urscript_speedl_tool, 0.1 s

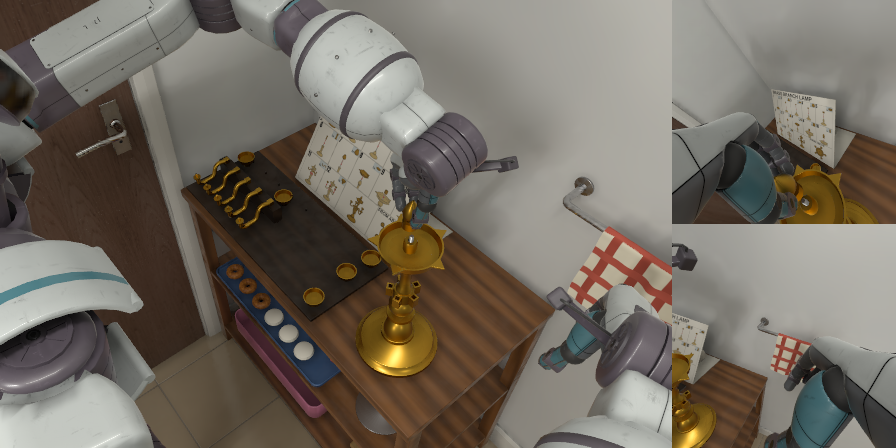R 313 672 407, -23 93 27, 74 -1 67, 43, tips 21 15 153, 22 101 155, 9 55 93. L 131 707 681, 0 100 0, 24 0 -97, 23, tips 21 -35 153, 33 -79 154, 9 -79 154. Base. Camera 1117, 0 74 67, 100 0 0

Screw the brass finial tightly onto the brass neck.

speedl(in_tool([0.000, 0.000, 0.000, 0.00, 0.00, 0.00]), a=5) # right
rq_move(165) # right
set_thumb([0.000, 0.000, 0.000]) # right
set_index([0.000, 0.000, 0.000]) # right
set_middle([0.000, 0.000, 0.000]) # right
speedl(in_tool([0.002, 0.028, 0.028, 0.00, 0.00, 0.00]), a=5) # left
rq_move(237) # left
set_thumb([0.000, 0.000, 0.000]) # left
set_index([0.000, 0.000, 0.000]) # left
set_middle([0.000, 0.000, 0.000]) # left
set_base([0.000, 0.000, 0.00])
